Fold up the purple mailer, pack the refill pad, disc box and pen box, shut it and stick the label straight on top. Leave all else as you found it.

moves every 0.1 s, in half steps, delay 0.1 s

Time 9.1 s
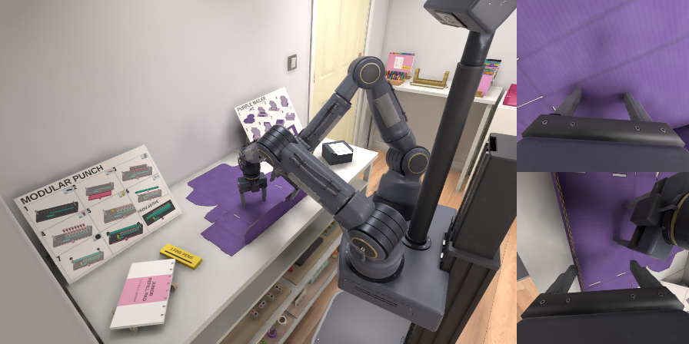C532 R515672492471592527433460563100e582559486 L487691495499600502594500533080e510591432

R480522523501502502500
R513516502494504496500
R549508482490506489500
R572502475487508485500
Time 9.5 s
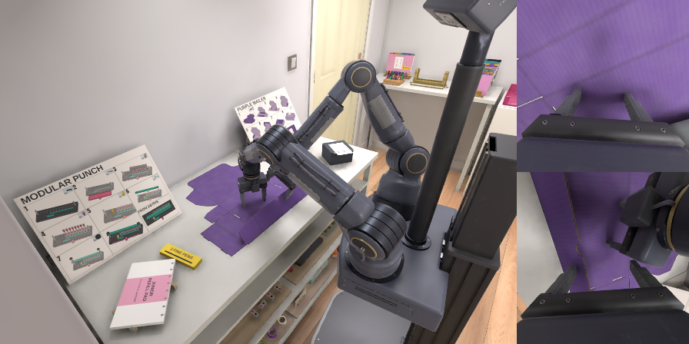C532 R512676496473593525433463565100e579562489 L487691495499600501594500533080e510591432

R584500479487508485500
R585502502485508486500
R581506528484506484500
R574510552484506484500
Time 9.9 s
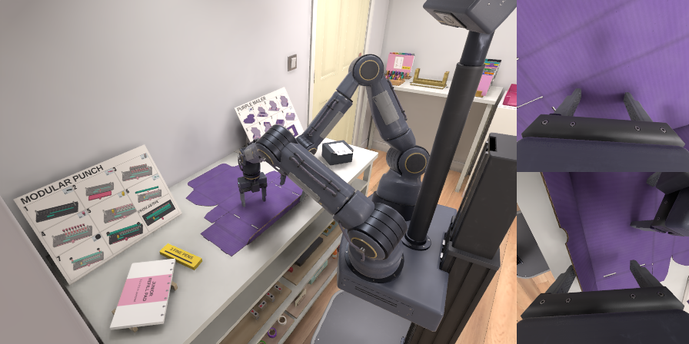C532 R527676492482597518434475571100e587559495 L487691495499600502594500533080e510591432

R567512564482508485500
R561512564482508485500
R554512562485510486500
R533506550491520490500
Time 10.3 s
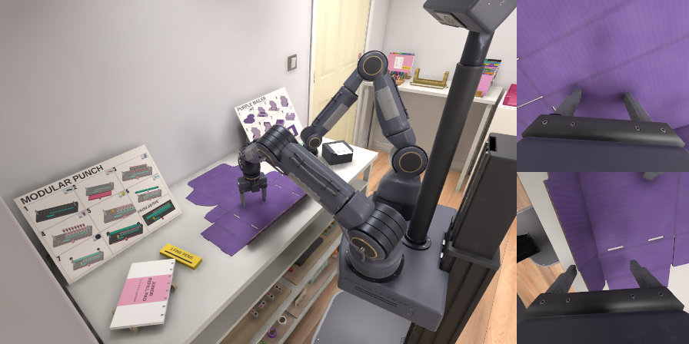C532 R542679504494600506436492577100e596560508 L487691495499600501594500533080e510591432

R512502542497532497500
R496500539500538500500
R482500542502540499500
R468500531502538499500
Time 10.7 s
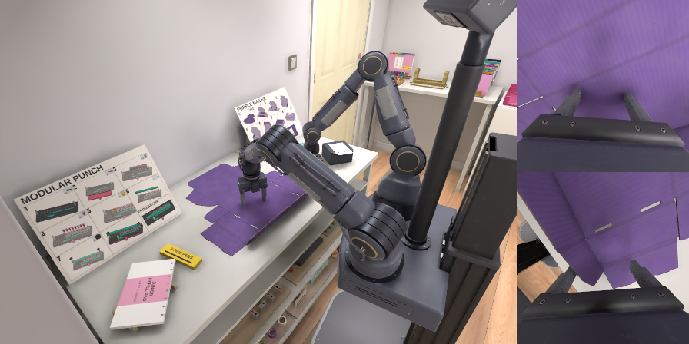C532 R548680515500600500450500587100e599562512 L487691495499600501594500533080e510591432

R458500520502538499500
R444500503503540501500
R439502488503540501500
R455502464503540501500
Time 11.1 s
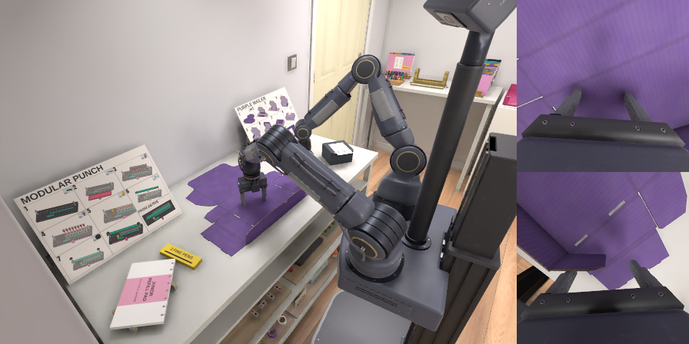C532 R539679521500600500481500598100e592564512 L487691495499600501594500533080e510591432

R474502441500540500500
R487516427500540500500
R487528428501536502500
R493522452500522500500
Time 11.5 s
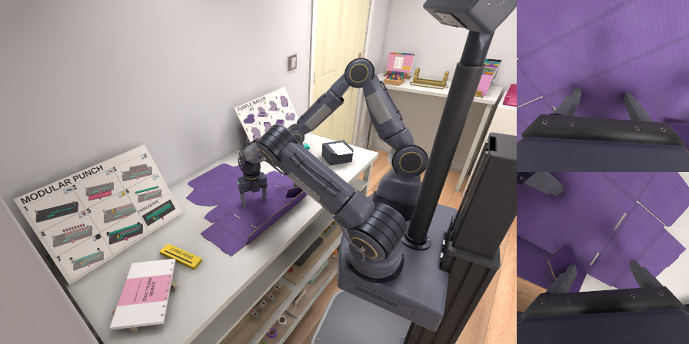C532 R532681511501600500511500599100e585565506 L487691495499600501595500533080e510591432

R499506485500510500500
R512492523498512501500
R522484549497518503500
R527480571497522503500
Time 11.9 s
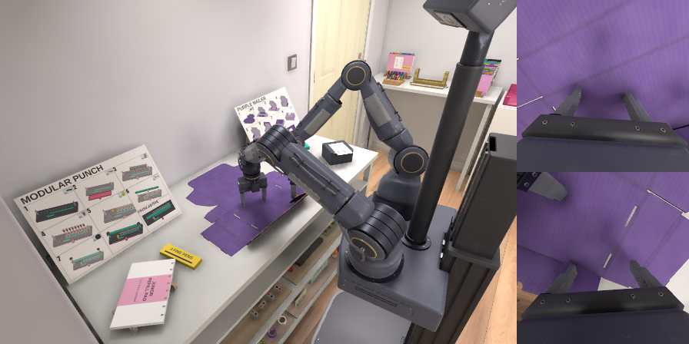C532 R532683507500600500524500597100e582565503 L487691495499600501595500533080e510591432

R525480584496524501460
R506486589496524501500
R486492591496524501500
R464504583496524501500
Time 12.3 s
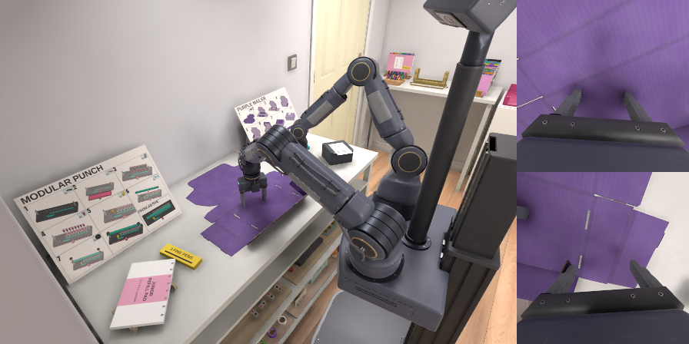C532 R536680524498600497541504591096e589565510 L487691495499600501595500533080e510591432

R447512576497524503500
R435520565497524503500
R435524551496524501500
R441524538496524501500
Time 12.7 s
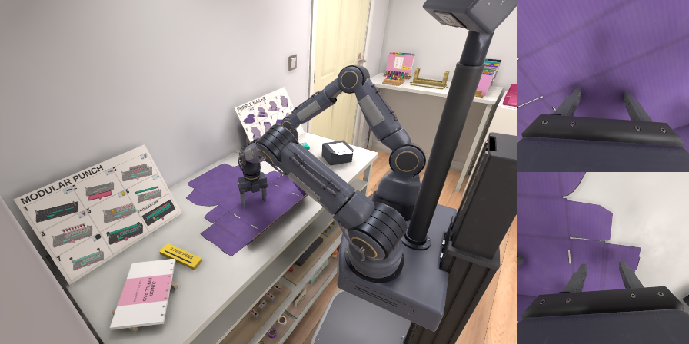C532 R526682541496600494556507582060e583574518 L487691495499600501595500533080e510591432

R454520528499522503500
R475510514501514502500
hold
hold
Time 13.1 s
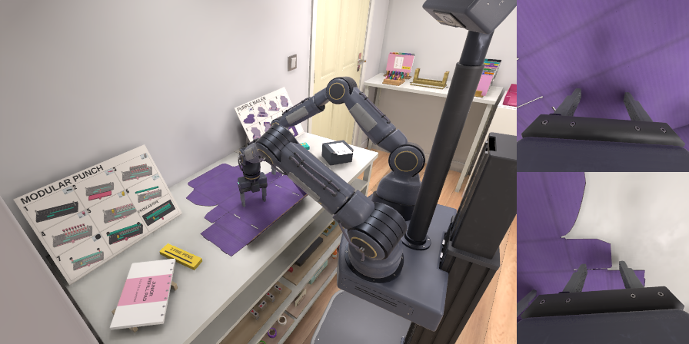C532 R516686548494600493568509573060e575583520 L487691495499600501595500533080e510591432

hold
R489510499501498502500
R479520499500496500500
R482520497
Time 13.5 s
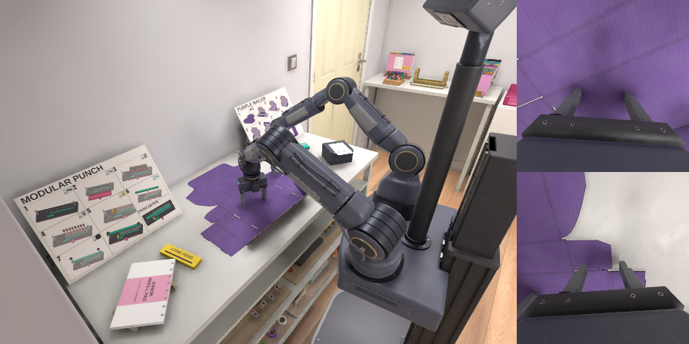C532 R515687548494600493568510573060e575584521 L487691495499600501595500533080e510591432

R492512496
R493504492
R492498488
R492490490
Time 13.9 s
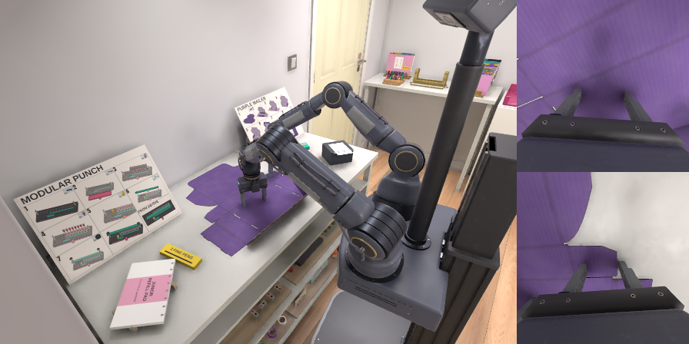C532 R512690547494600493567509573060e572587521 L487691495499600501595500533080e510591432

R492478490
R489460485
R488452483
R499480496
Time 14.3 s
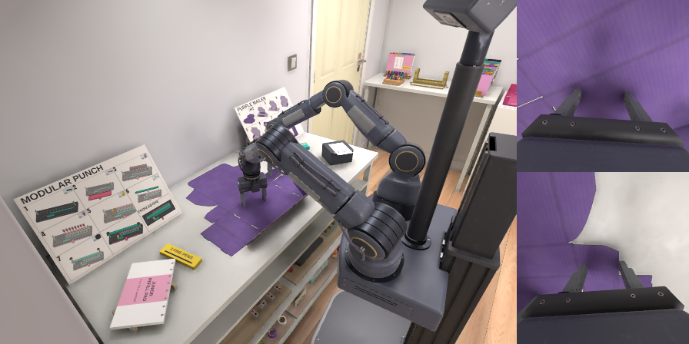C532 R512687547495600493568508573061e572585519 L487691495499600501595500533080e510591432

R512516511
R513538513
R505538503
R494522489
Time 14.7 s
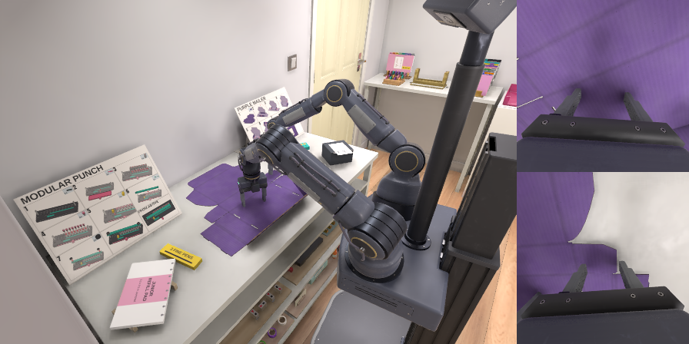C532 R512686547495600493567509573060e573585520 L487691495499600501595500533080e510591432

R489504485
R489482487501500502500
R487462485497500503500
R483446480490500509500
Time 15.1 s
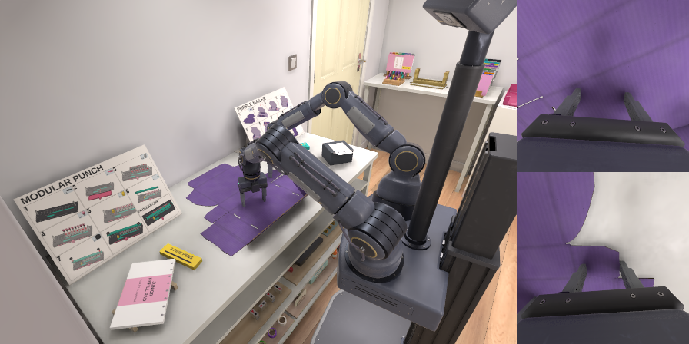C532 R512690547495600493567509573061e572586520 L487691495499600501595500533080e510591432

R477438474483498518500
R473440469478498522500
R469444464476500523500
R463450457475500525500
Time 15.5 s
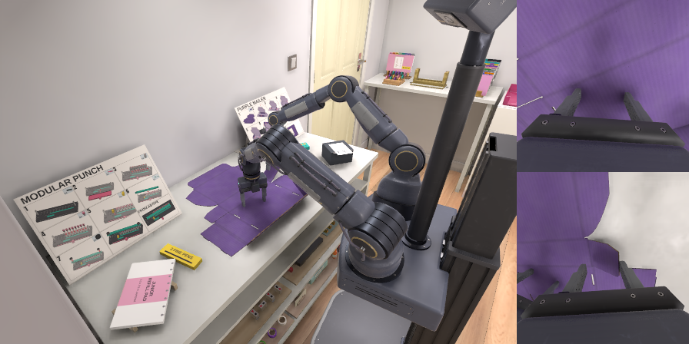C532 R509677543485598483566522572060e578581521 L487691495499600501594500533080e510591432

R460462454474498523500
R456480449482498516500
R454500448
R453512446
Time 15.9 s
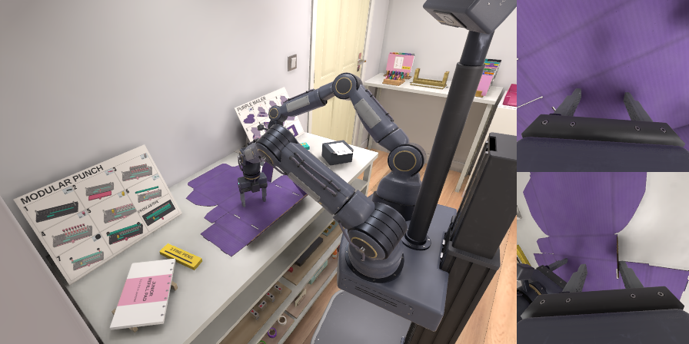C532 R501669535472591469561542567060e581581524 L487691495499600501594500533080e510591431

R457520451
R463528457
R469536464
R473548469
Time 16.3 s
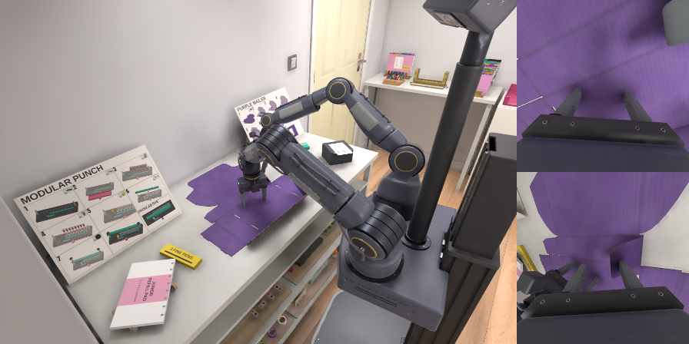C532 R491673524471590468560543567060e574584521 L487691495499600501594500533080e510591432

R479550475
R489530487
R499506496502502499525
R516482516505500496500
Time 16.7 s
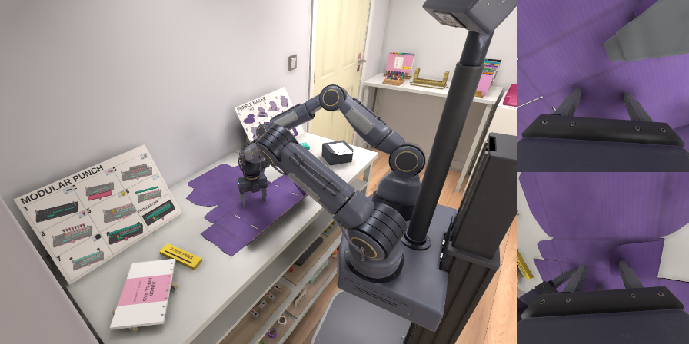C532 R486682519471590467560543567060e569590519 L487691495499600501594500533080e510591432

R535464535508500493500
R548448550510500491500
R554442556511500488500
R562444555511500490500
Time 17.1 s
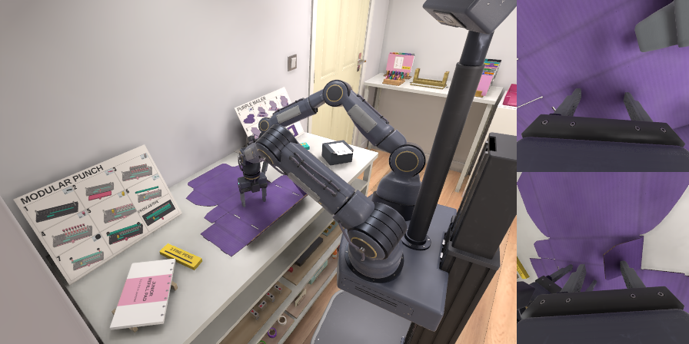C532 R492675525475593472562537569071e573584519 L487691495499600501594500533080e510591432

R571454549510500491500
R582470538510500491500
R593488528511500490500
R600504516511500488500
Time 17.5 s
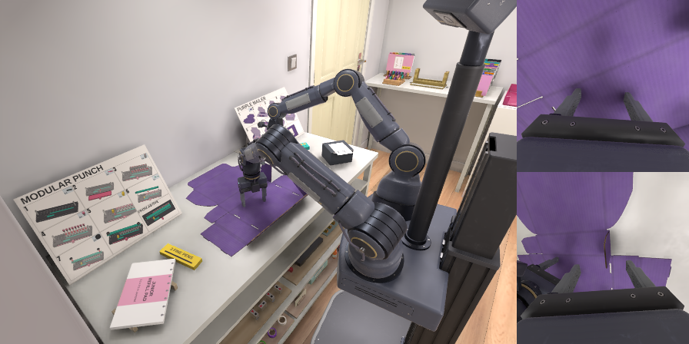C532 R505666535481596479565528571085e582575518 L487691495500600501594500533080e510591432

R599516508511500488500
R592528506511500490500
R586538506511500490500
R570556509511500490500
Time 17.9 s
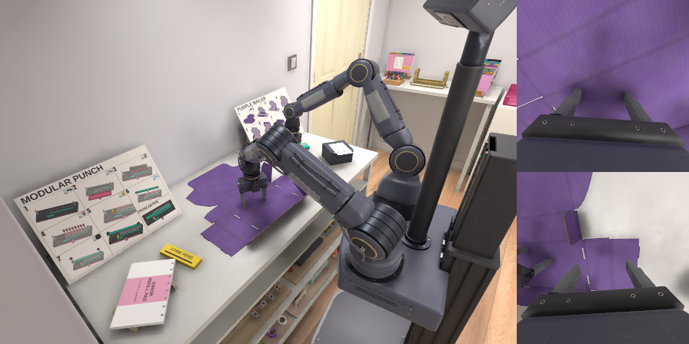C532 R529669539489599488567516573085e593567516 L487691495499600501594500533080e510591432

R545570509510500491500
R525568506
R514552504
R507528502
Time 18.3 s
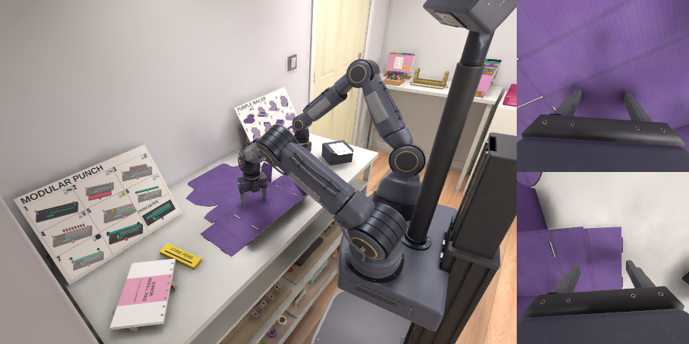C532 R540682541495600495567507574085e591568517 L487691495500600501594500533080e510591432

hold
R499500498502500499500
hold
hold
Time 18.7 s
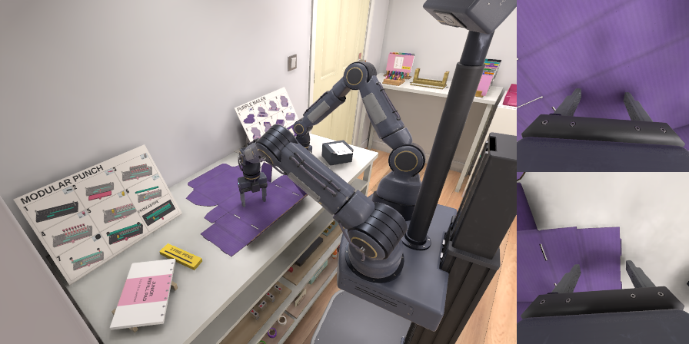C532 R541686541495600495567507574085e590570518 L487691495499600501594500533080e510591432

hold
hold
R497498499
hold
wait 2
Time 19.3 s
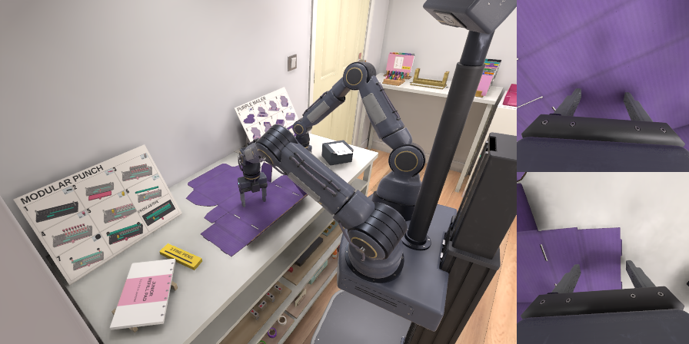C532 R541686541496600495567506574085e589570518 L487691495499600501594500533080e510591432

R499510496
R498522494
R498520494
R498510494
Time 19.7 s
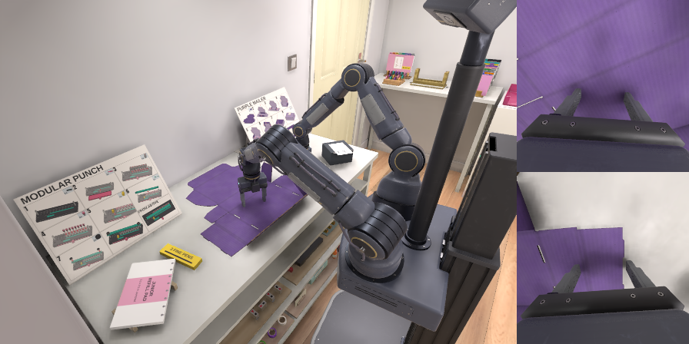C532 R540689541496600495567506574085e588571519 L487691495499600501594500533080e510591432

R495504491
R492498488
R492484490
R492468488
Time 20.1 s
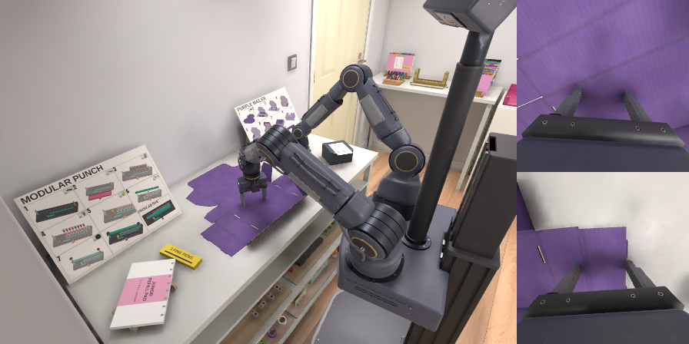C532 R540690540496600496567506574086e587572518 L487691495500600501595500533080e510591432

R486448483
R481434479
R474428471
R471434469
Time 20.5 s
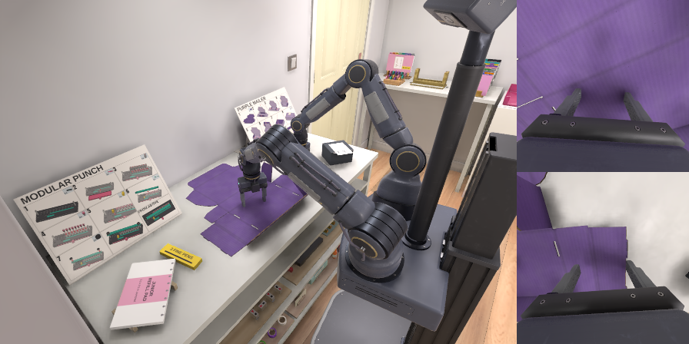C532 R538678537497600496568505573085e590567515 L487691495500600501595500533080e510591431

R491472490
R513512515
R526534529
R528540529
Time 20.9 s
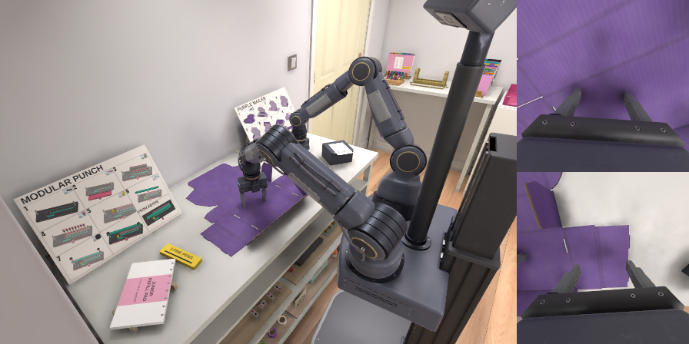C532 R537675537496600495567506574085e592565513 L487691495500600501595500533080e510591432

R518562517
R503580503
R492556490
R489514485500500500500
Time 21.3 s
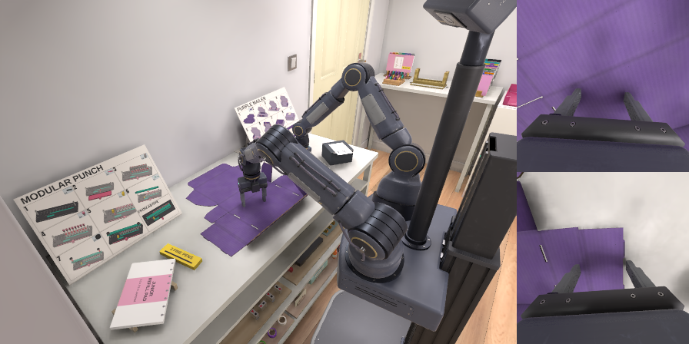C532 R540689540496600495567507574085e588571518 L487691495500600501595500533080e510591431

R489480487
R488460483
R480446477
R473440469497500503500
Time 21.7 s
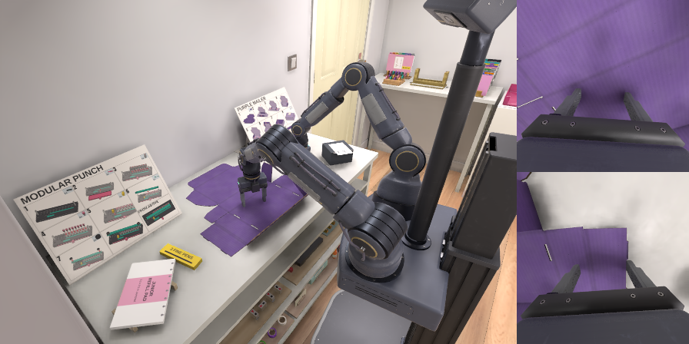C532 R539685539497600496568505573086e588570517 L487691495500600501595500532080e510591431

R464434459489498512500
R457436451479498519487
R451436447473500526500
R450438445471500526475
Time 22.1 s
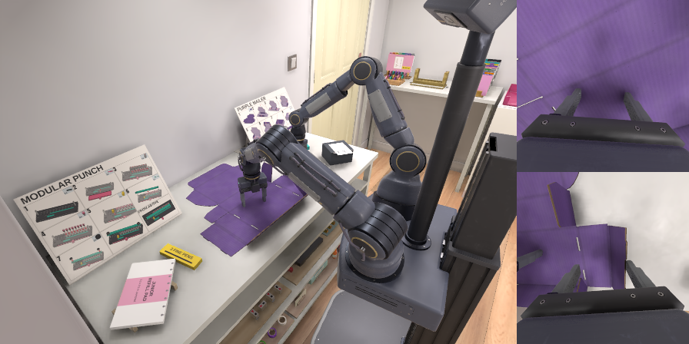C532 R531671531488598486566518573085e593565514 L487691495500600501595500532080e510591432

R451448447473500526500
R450456445475500525462
R450468445483500518500
R453482446490498509477
